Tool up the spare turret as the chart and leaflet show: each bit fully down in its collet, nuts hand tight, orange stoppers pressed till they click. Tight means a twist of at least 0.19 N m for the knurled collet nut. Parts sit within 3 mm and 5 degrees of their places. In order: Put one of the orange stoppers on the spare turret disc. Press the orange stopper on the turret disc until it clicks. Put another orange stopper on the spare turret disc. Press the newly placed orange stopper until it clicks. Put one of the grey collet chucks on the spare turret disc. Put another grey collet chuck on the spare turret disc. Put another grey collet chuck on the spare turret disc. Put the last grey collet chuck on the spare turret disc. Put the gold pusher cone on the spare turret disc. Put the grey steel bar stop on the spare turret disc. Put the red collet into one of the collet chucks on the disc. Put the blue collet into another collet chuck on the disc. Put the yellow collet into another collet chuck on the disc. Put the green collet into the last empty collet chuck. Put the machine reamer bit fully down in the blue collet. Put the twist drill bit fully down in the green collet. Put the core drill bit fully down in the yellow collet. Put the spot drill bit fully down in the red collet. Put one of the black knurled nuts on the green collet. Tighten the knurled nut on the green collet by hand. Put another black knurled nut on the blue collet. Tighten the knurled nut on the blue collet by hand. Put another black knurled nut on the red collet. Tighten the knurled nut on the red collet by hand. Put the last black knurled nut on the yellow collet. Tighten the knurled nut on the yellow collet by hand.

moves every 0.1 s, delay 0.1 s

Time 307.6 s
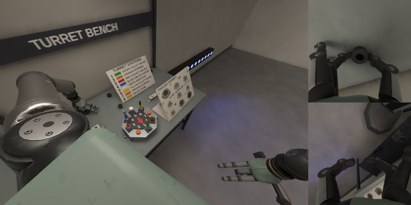C550 R600636264494600500400494502018t500481629i523602629m500518631r477602629e641536207 L353680377500600500403500476033t500527644i523414642m500476646r477414642e390562324 E532550

L515484504
L529480509
L539479512
L547480514
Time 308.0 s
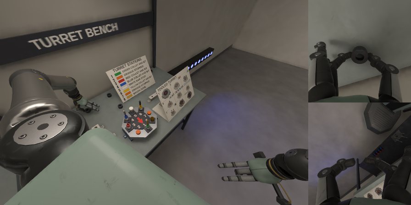C550 R600636264494600500400494502018t500481629i523602629m500517631r477602629e641536207 L359675379500600501403500475033t500527644i523414642m500476646r477414642e389558323 E532550

L549482514
L550482514
L549480512
L549478509
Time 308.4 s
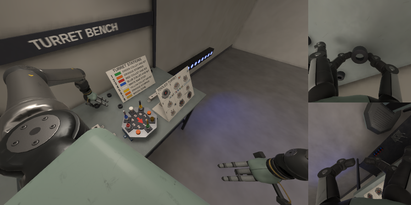C550 R599636264494600500400494502018t500481629i523602629m500517631r477602629e640536207 L380668386500600500403500475033t500527644i523414642m500476646r477414642e388555323 E532550

L548476506
L547473504
L547471501500500500500
L545470498
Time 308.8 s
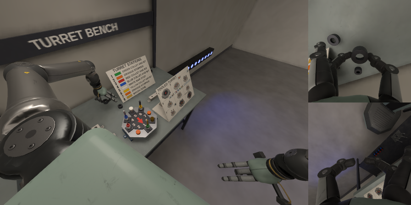C550 R599636264494600500400494502018t500481629i523602629m500518631r477602629e640536207 L401658390500600500403500475033t500527644i523414642m500476646r477414642e389553324 E532550

L545469496
L543468494
L543467493
L544468489
